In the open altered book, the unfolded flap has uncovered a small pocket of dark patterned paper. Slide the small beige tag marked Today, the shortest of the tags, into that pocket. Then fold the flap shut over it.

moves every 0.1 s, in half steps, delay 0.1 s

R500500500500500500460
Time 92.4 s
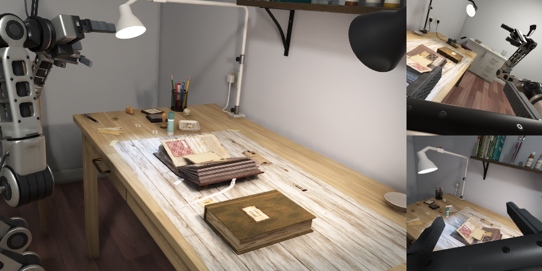C520 R438525473553507584578458454110e418592416 L394555565566507425428476435110e321613612

R504506499498502502500
R510514498497502505500
R522530498496506509500
R536550495493510516500
R548568494490512520500
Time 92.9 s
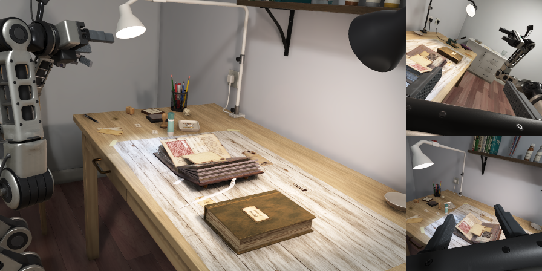C520 R442530472556512582579461453070e418593417 L394555565566507425428476435110e321613612

R556580493487514525500
R560586492486516529500
R561588490486516529500
R561590490485516528500
R561590490483516528500
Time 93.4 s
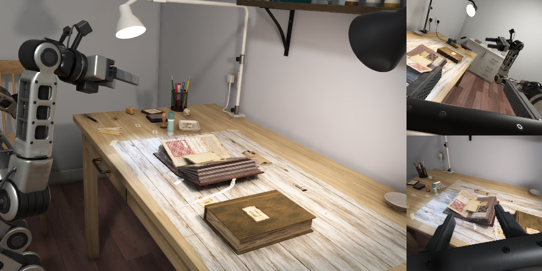C520 R458552470560536571580475446070e415602418 L394555565566507425428476435110e321613612

R559588490484518530500
R559588490485518528500
R559586490485516528500
R557586488485516528500
R557586488485518528500e504490497
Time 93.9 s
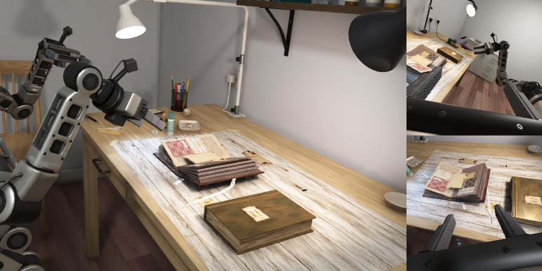C520 R474577467556562555576487436070e411604416 L394555565566507425428476435110e321613612

R557586490485518528500
R557586490485516528500
R555584489487516527500
R551576490487516525500e524484518
R543566491488514521500
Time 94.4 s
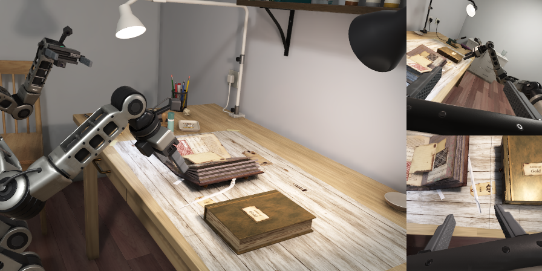C520 R490601464544582537567497426070e414599415 L394555565566507425428476435110e321613612

R532548496493510516500
R522530498496506511500
R512516498497504505500
hold
hold
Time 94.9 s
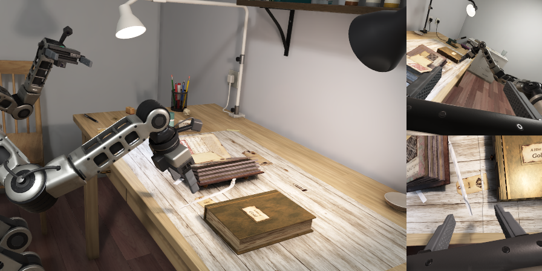C520 R496611463537588529562500421070e419597421 L394555565566507425428476435110e321613612

R500498502
hold
R502500502500500500464
R509506506498500502500
R519512514
R538524525497500505500
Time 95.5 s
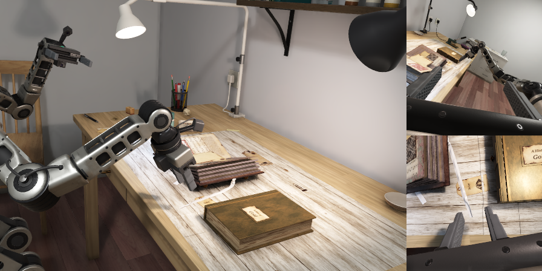C520 R498611464536589528562500421034e420597422 L394555565566507425428476435110e321613612

R554534536493500507500
R566542546492500510500
R571544549492500510500
R564538544492500510500
R552534536493500507500
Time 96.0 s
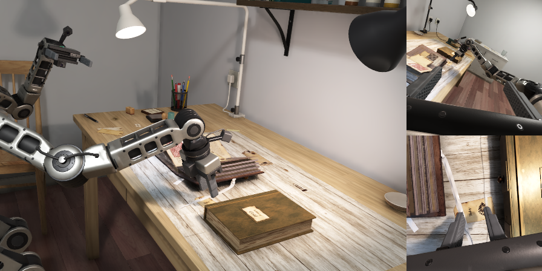C520 R514622475528593523562501422034e430593441 L394555565566507425428476435110e321613612

R536530525495500503500
R519530514496500503500
R507528503496500503500
R500522498496502503500
R494512493496502503500
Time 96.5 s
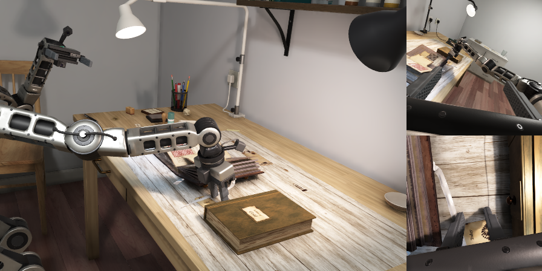C520 R520629479524595519562500422034e436583458 L394555565566507425428476435110e321612612

R485508489495500505500
R478510482495500507500
R475510477495500507500
R474510475495500507500
R474508475495500507500
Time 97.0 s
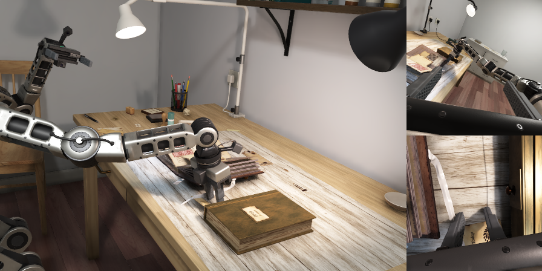C520 R516629477521596517562500421034e435587454 L394555565566507425428476435110e321613612

R472508475
R472508475e488528470
R474508475
R474508475
R475508477498502502500
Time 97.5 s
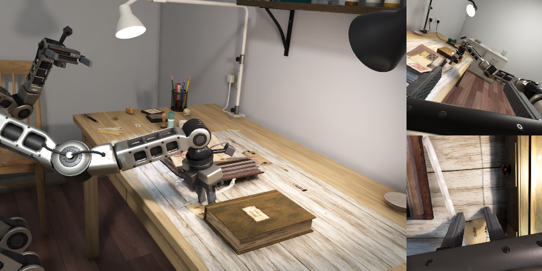C520 R511629472520597516562500422034e432593446 L394555565566507425428476435110e321613612

R477508478498506502500
R482508481498514502500
R483508477499524504500
R485508477498534502500
R480508473497542505500
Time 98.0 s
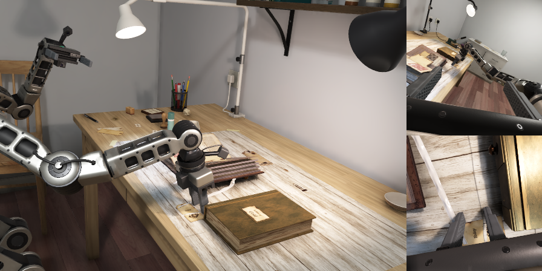C520 R506629467522597514551500414034e429597439 L394555565566507425428476435110e321613612

R479508476499546504500
R476508474498548502500
R475508477498546502500
R478508482501540504500e488518492
R481508488501532504500e493512495
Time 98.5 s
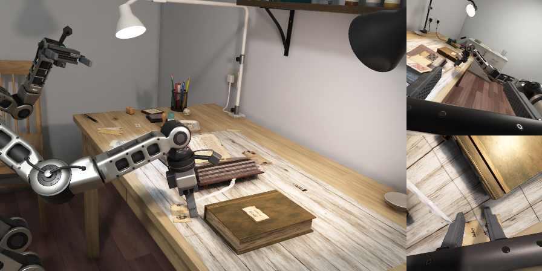C520 R501630461525597503512500401034e425600433 L394555565566507425428476435110e321613612

R488508492498522502500e494502491
R489508494
R491508496499504504500
R493508497501502504500
hold
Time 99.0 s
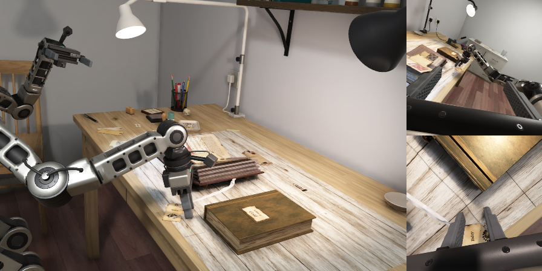C520 R500630460525597500499500400034e424601432 L394555565566507425428476435110e321613612

hold
R493508497499502504500
R491508496499506504500
R489508494501512504500
R486508491500516502500
R483508489500522502500
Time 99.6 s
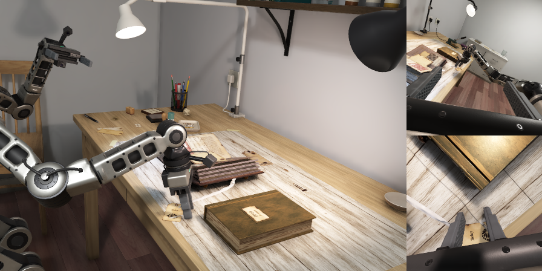C520 R499629460525597499495500400034e424601431 L394555565566507425428476435110e321613612

R480508490501530504500e495496485
R474508493499534504500e494492483
R470508494499538504500e494490483
R471508496501540504500e495492485
R471508498501540504500e497490486
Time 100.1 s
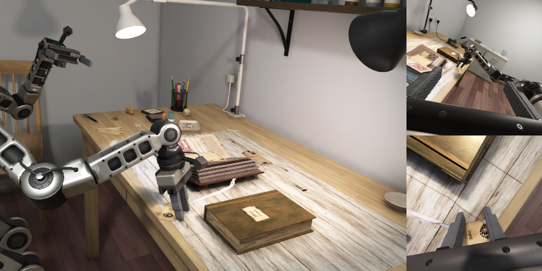C520 R495629458525597492469500405034e422600428 L394555565566507425428476435110e321612612

R470508502501538504500e498492490
R470508504501538504500e498490490
R470508504503540504500e501492494
R471508506503540504500e501490494
R473508508501538504500e504488497
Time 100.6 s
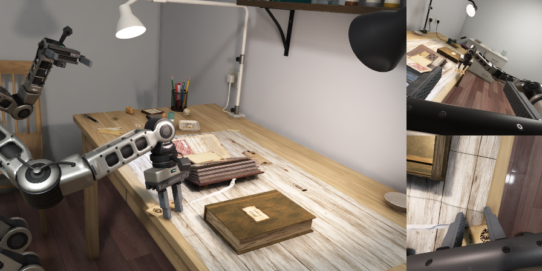C520 R489630457521597484437501422034e422597425 L394555565566507425428476435110e321613612

R474508511501534504500e504488499
R476508513503530504500e504494501
R480508510501526504500e502496502
R486508509501518504500e502494502
R486508513500510502500e502494502
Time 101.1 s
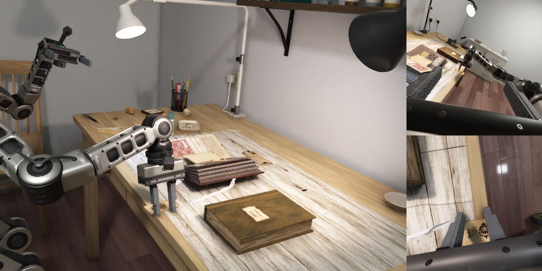C520 R484630459514597479417501445034e423594424 L394555565566507425428476435110e321613612

R485508517
R486508519
R491508514
R493508507
hold
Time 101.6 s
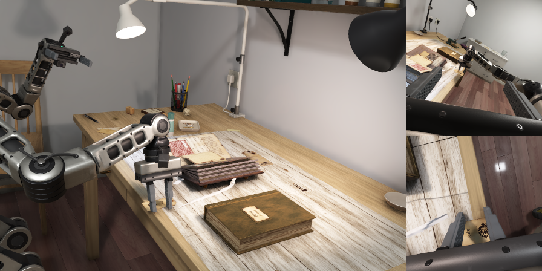C520 R481630462514597479414501449034e423593425 L394555565566507425428476435110e321613612

hold
R498506498500500502482
R500498498
R500488498500498502500e504486497
R504478501500488502500e505478495
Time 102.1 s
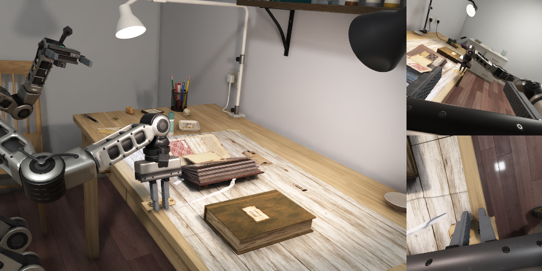C520 R481629463513597480414500448016e423593425 L394555565566507425428476435110e321613612

R509476504500474500500e503480493
R513488512500460500500
R514496518500448500500
R517500521500442500500
R517500523500442500500
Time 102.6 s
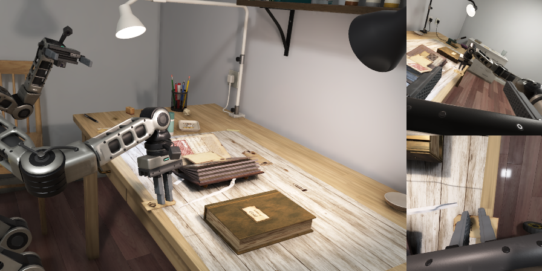C520 R484625465519597485437500422016e424589424 L394555565566507425428476435110e321613612

R515500523500442500500
R515500523500440500500
R515500522500440498500
R515500522500440500500
R515500522500442500500
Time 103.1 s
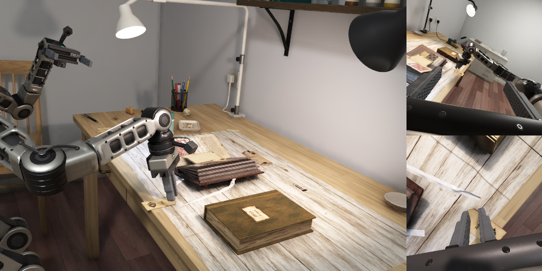C520 R488626472524597497488500401016e425588424 L394555565566507425428476435110e321613612

R513500524502442500500
R513500522502442500500
R512502520500444500500
R509508516500454500500
R507514513500466500500
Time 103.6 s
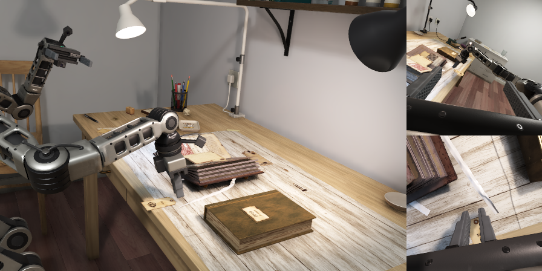C520 R492626477522597510540500409016e426588426 L394555565566507425428476435110e321613612

R504518507500482498500
R500520502500494500500
R495516497
R491510496500500500500
R486508493
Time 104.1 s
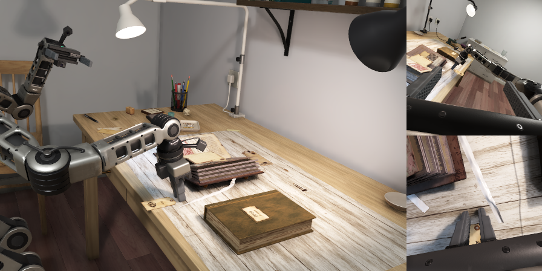C520 R492630479521597513551500414016e426589427 L394555565566507425428476435110e321613612

R482508489
R481508488
R481508488
R483508487
R481508488
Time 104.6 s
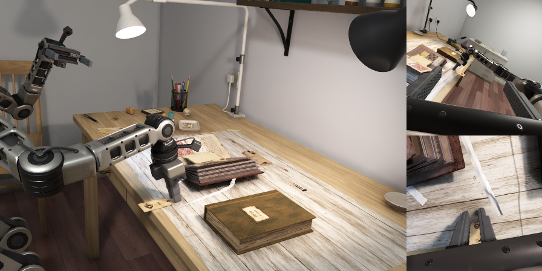C520 R489630477522597513552500414016e424589423 L394555565566507425428476435110e321613612

R481508488
R486508491498500502500
hold
hold
hold
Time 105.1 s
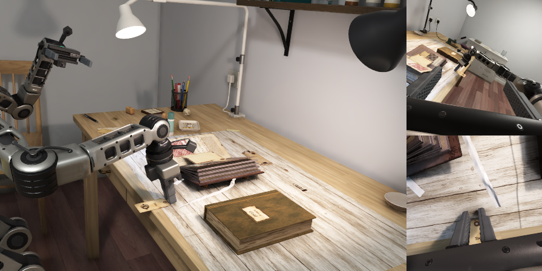C520 R486630475522597513552500414016e422588420 L394555565566507425428476435110e321613612

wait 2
R498498500498500502540
R498490500500500500500
R493482495505500493500
R485482489509502486500
R478490482512502479500
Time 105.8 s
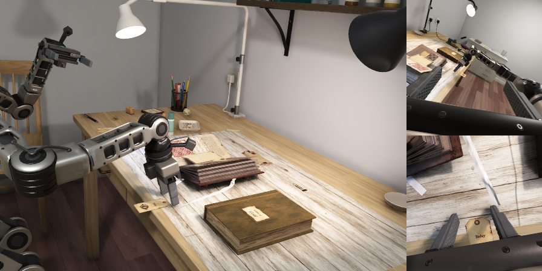C520 R485628475523596514552500415056e421586418 L394555565566507425428476435110e321613612

R470496482515500474500
R465498481517500472500
R465498481517500472500
R470498484516498476500
R475498487512498481500
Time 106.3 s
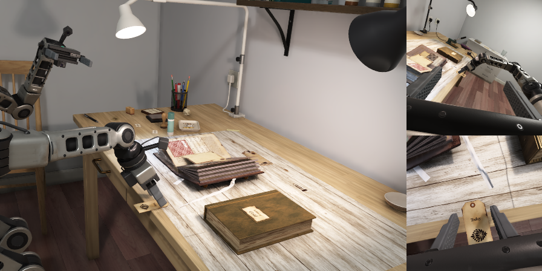C520 R477626469545586526551499414056e406568401 L394555565566507425428476435110e321613612

R482498491509500486500
R489500494507500493500
hold
hold
hold
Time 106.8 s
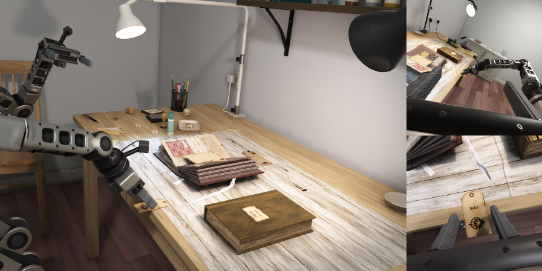C520 R473626467554578532551500414056e399557398 L394555565566507425428476435110e321613612

R500506500
R498512498500498498500
R498516498
R498514498
R500508498
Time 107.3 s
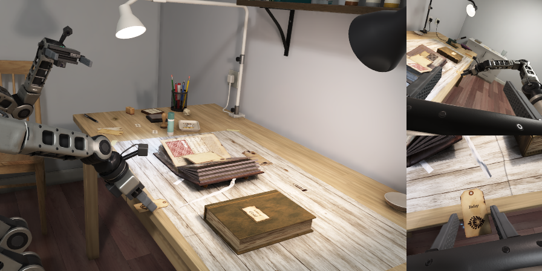C520 R472629467554578533552500415056e400557398 L394555565566507425428476435110e321613612

hold
hold
R500500500
R500500500500500500497
hold
R500500500500500500497
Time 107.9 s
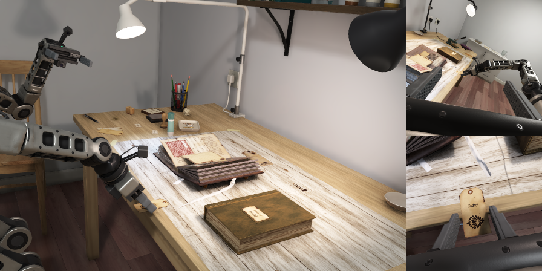C520 R472629467554578533552500415053e400557398 L394555565566507425428476435110e321613612

hold
R500500500500500500497
hold
R500500500500500500497
hold
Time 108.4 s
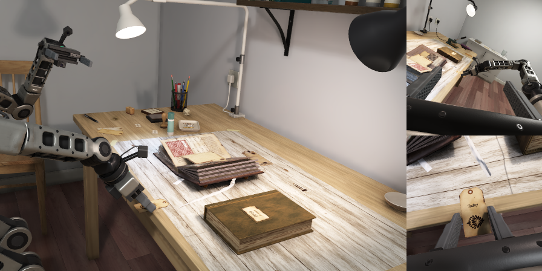C520 R472629467554578533552500415045e400557398 L394555565566507425428476435110e321613612

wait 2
R500490500
R500478502
R506460507
R515448515
R531434530
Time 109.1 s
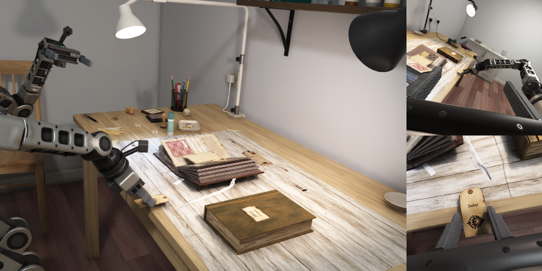C520 R473624467554578533552500415046e399556398 L394555565566507425428476435110e321613612

R544430546498500498500
R557442558495498495500
R567462566492498491500
R574478571490498490500
R576488574489498488500
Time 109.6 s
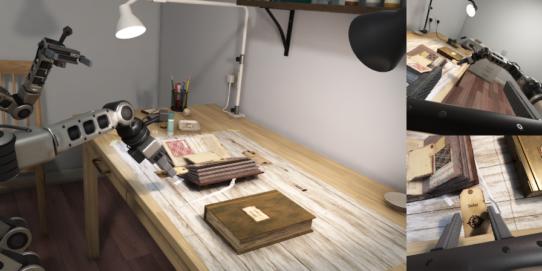C520 R486609480556577531553495415046e412578406 L394555565566507425428476435110e321613612

R575496579490498490500
R575500579490498490500
R575504579492498489500
R575506577494498489500
R577508576494498491500
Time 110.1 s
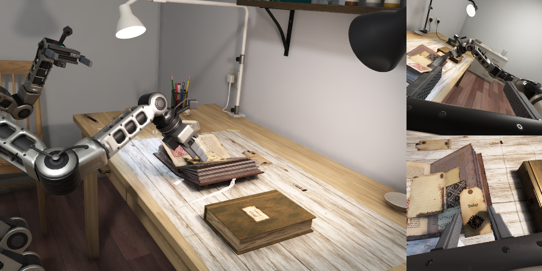C520 R506607501562574526554483418046e429593436 L394555565566507425428476435110e321613612

R574508575492498491500
R567506568492498491500
R558504555494498491500
R542504538
R527502523
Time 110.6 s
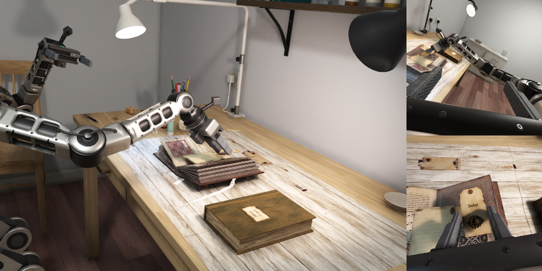C520 R525609521566572523555475420046e435588464 L394555565566507425428476435110e321613612

R514500507499500496500
hold
R502502498
hold
R500502500
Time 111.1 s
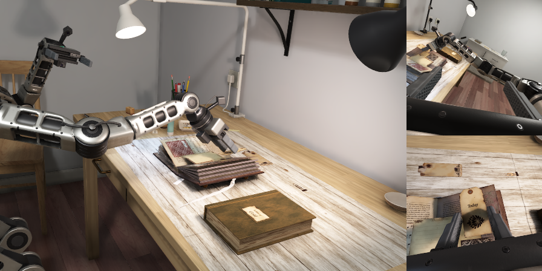C520 R528609524567571522555473421046e435586469 L394555565566507425428476435110e321613612

R500510500
R500520498
R500528498
R502530498
R500530498
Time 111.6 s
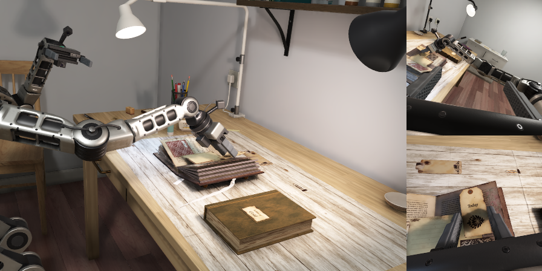C520 R528613523567571522554473421046e435588469 L394555565566507425428476435110e321613612

R500524500
R500512500
hold
hold
hold
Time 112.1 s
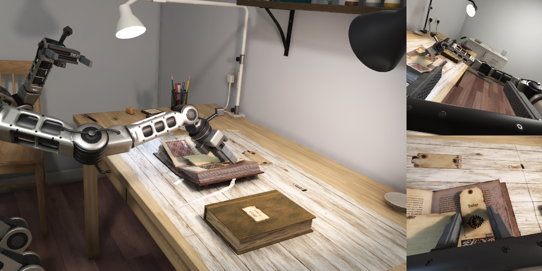C520 R528618523567571522555473421046e434590468 L394555565566507425428476435110e321613612

R500502498
R498502498502500500500
R498500498
R498500498
R497502496
R497502496500502500500
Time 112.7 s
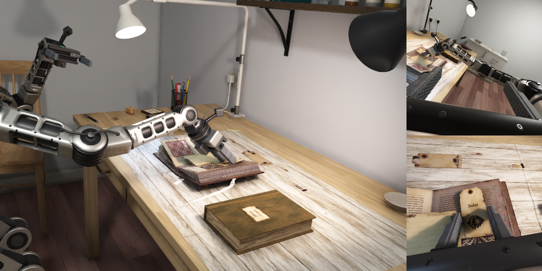C520 R528618523567570523555474420046e434591467 L394555565566507425428476435110e321613612

R500500498500504500500
R498500498500506500500
R498500498502508500500
R499500496502508500500
R499500496500506502500
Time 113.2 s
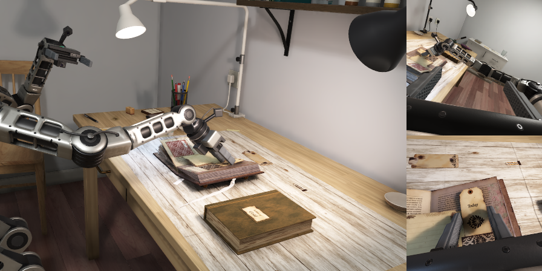C520 R527618522569570520550474417046e434591467 L394555565566507425428476435110e321613612

R499500496498504502500
hold
hold
R500500500500500500504
hold
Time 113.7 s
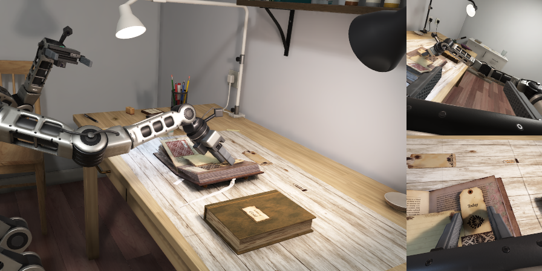C520 R527618522568571518548474416046e434591467 L394555565566507425428476435110e321613612

hold
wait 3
R502500502498500500500
R505498503496498499500
R514498507
R521500512500498498500
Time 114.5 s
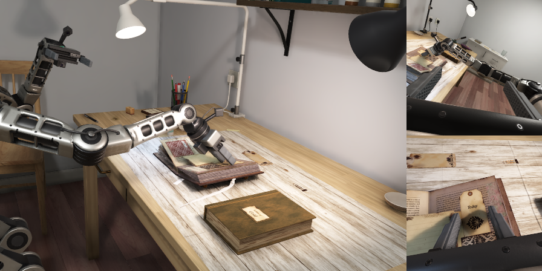C520 R527618522568571517549473417050e434590468 L394555565566507425428476435110e321613612

R522502516501498496500
R521500514503498495500
R523500512505498493500
R523500514506498489500e498490511
R523500514509496484500
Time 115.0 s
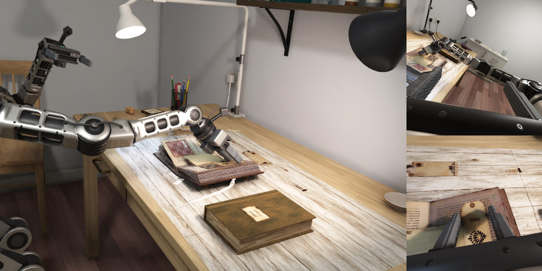C520 R533618525571568520549472417050e434586476 L394555565566507425428476435110e321613612

R523498512511494483500
R518500511507496486500
R512500508504498491500
hold
hold
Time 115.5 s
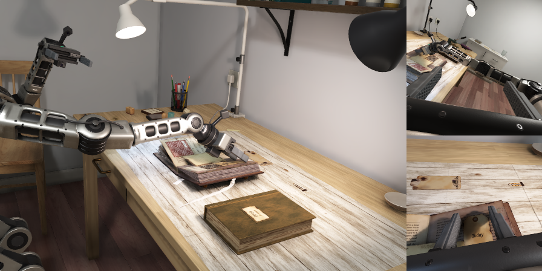C520 R538617529578557527549472417050e434587477 L394555565566507425428476435110e321613612

hold
R502502502502500500497
hold
R505500503504500497500
R505500505505500497497
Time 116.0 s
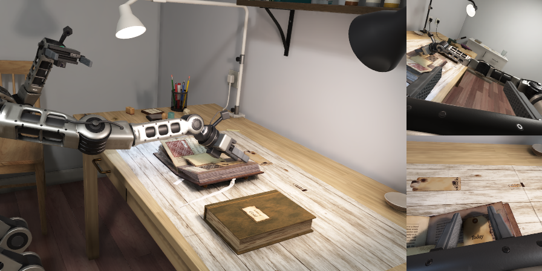C520 R539618529578556528549473417047e434587477 L394555565566507425428476435110e321613612

R498502502502500502500
R491502498497500507497
R491500494495500507500
R491500494495502507497
R491502494497502507500
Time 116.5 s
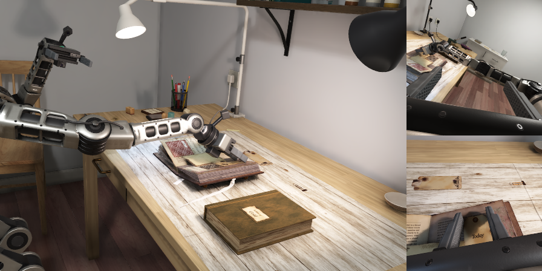C520 R538618529577558527549474417037e434587477 L394555565566507425428476435110e321613612

R493500495497500505497
R498500498498500502500
R500500500
hold
hold
R498500500
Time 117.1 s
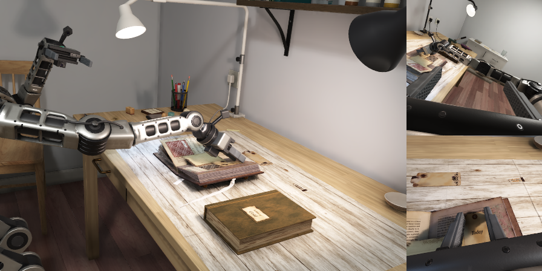C520 R537618528575561526549474417035e434587476 L394555565566507425428476435110e321613612

R498500498498500502500
R495502497497502505500
R493500497495502507500
R491500496495502507500
R491500494497502507500
